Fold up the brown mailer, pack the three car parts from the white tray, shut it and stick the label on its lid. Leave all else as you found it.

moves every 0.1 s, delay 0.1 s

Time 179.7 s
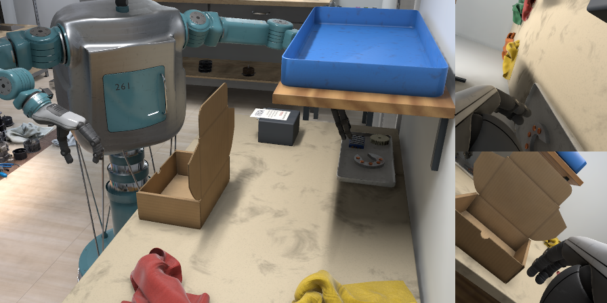C526 R415622498523597491590475465071t515504625i521589626m504590625e313581531 L588640579537590476529514595096t515511623i521395624m504395625e542588671

L513501508
hold
hold
hold
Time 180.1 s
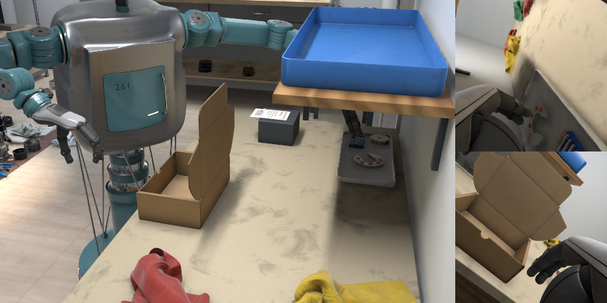C526 R415622498523597491590475465071t515504625i521589626m504590625e313581531 L595640583538589475529514595096t515511623i521395624m504395625e541589671

hold
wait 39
L504511502507500504500t500499500i500501500m500501500
L508522504513500507500e506508475
L507525502513500506500
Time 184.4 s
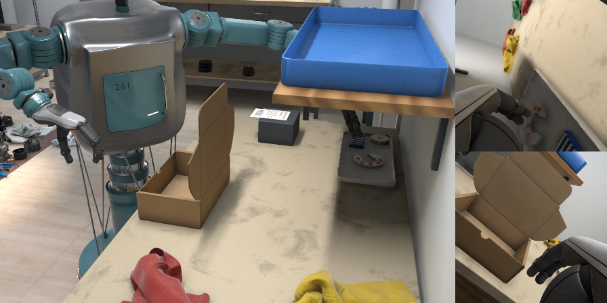C526 R415622498523597491590475465071t515504625i521589626m504590625e313581531 L595642583537591478529511595096t515511623i521395624m504395625e542590669

L503520501509501504500
L500512501
L500504500502500501500
hold
